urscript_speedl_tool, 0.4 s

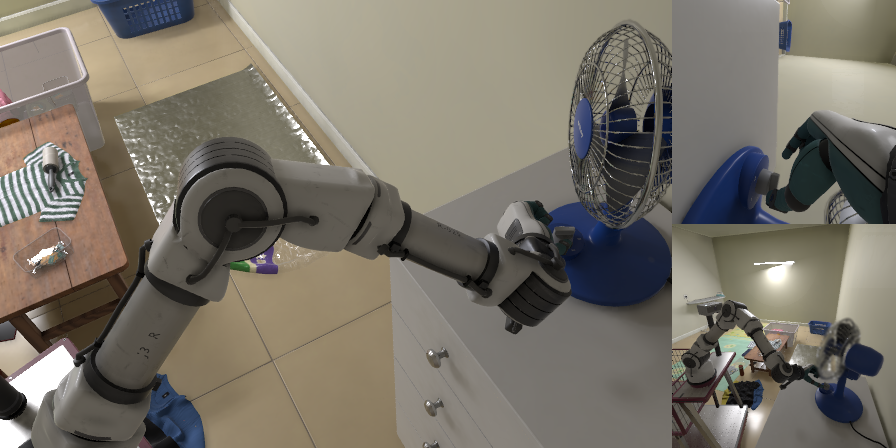R 265 733 602, 73 52 45, -52 0 85, 29, tips 15 16 125, 15 77 126, 6 44 74, -10 40 66. Camera 1751, -7 75 66, 100 9 0

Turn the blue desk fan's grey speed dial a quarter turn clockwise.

speedl(in_tool([0.009, -0.010, 0.057, 0.02, -0.02, 0.00]), a=5)
rq_move(206)
set_thumb([-0.002, 0.015, 0.001])
set_index([0.000, -0.018, 0.000])
set_middle([0.000, 0.000, 0.000])
set_ring([0.000, 0.000, 0.000])
